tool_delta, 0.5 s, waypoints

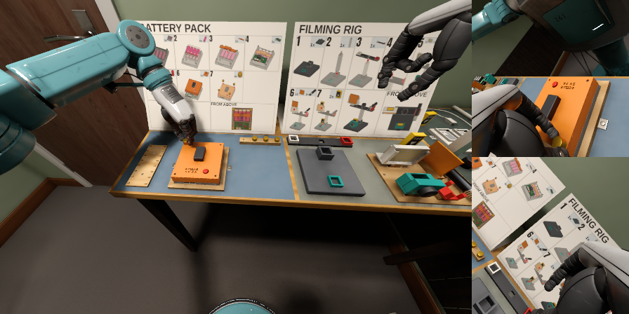R 280 125 276, 0 100 0, -15 0 99, 16, tips 15 25 125, 15 69 126, 6 43 74. L -136 290 319, -1 100 0, -82 0 57, 7, tips 15 -30 125, 15 -60 126, 7 -45 63. Base. Head -9 49. Camera 342, 0 75 66, 100 0 0

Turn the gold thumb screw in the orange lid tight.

R501500500500500500501t500499500i500500500m500500500 L499501500500500375506t500502500i500492500m500501508 E500500
